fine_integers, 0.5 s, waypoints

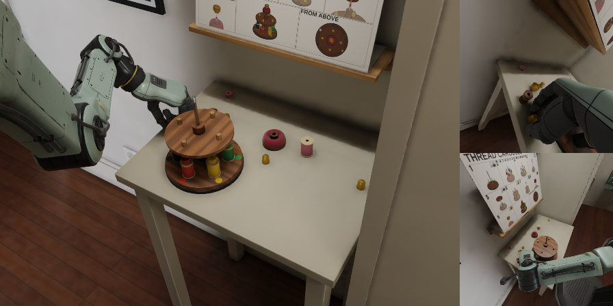R 506 354 24, 0 0 -100, 79 -61 0, 26, tips 20 34 149, 30 79 150, 8 78 149, -13 48 80. Camera 41 -454 800, 44 56 -70, 73 -67 -8
50630,35386,2408,28183,13854,10,2599,1971,3362,14867,3042,7900,14971,818,7842,14950,-1342,4836,7962

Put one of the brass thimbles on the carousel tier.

50721,35352,2073,28183,13860,67,1024,1984,4240,14868,3043,7098,14975,816,7036,14953,-1342,4836,7991
